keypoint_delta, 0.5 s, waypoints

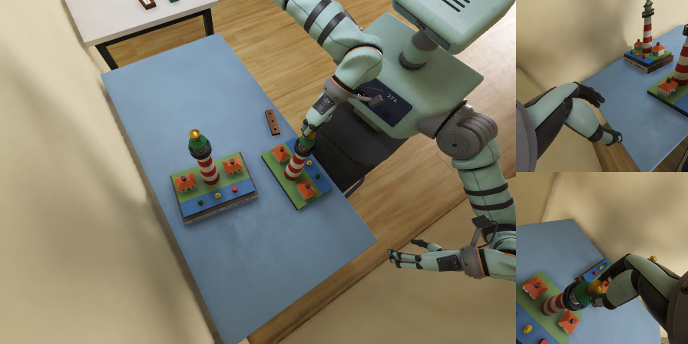R 164 518 334, 1 100 1, -80 1 -60, 11, tips 11 22 104, 14 55 105, 6 37 54. L 399 598 52, -17 90 40, 92 0 40, 59, tips 12 -4 104, 18 -76 105, 4 -75 105. Base. Camera 819, 4 92 39, 100 -5 0

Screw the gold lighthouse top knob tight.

R502499500506501491488500505t500497500i499503501m500499500 L500500499505500503496500499t500500500i500500500m500500500 B500500500
